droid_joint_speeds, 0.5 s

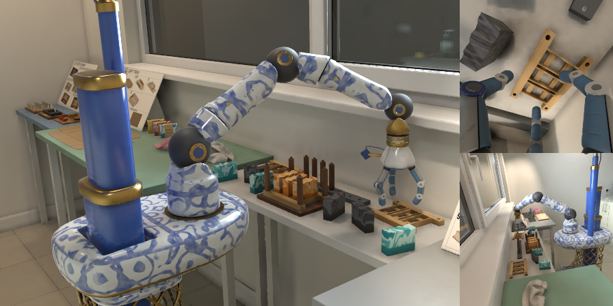R joints 6 51 -38 77 32 62 -41, 548 -272 73, 0 -2 -100, 99 -14 0, 85, tips 0 -51 147, 44 25 146, -44 25 147. Torso joints 457. Base. Camera -615 -1195 627, 53 80 -27, 82 -57 -5

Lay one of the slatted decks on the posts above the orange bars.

[0.02, 0.13, 0.02, 0.00, 0.11, -0.08, -0.05, 0.40, 0.000, 0.000, 0.000, 0.000, 0.000, 0.000, 0.000, 0.000, 0.000, -0.001, 0.000, 0.000, 0.000]
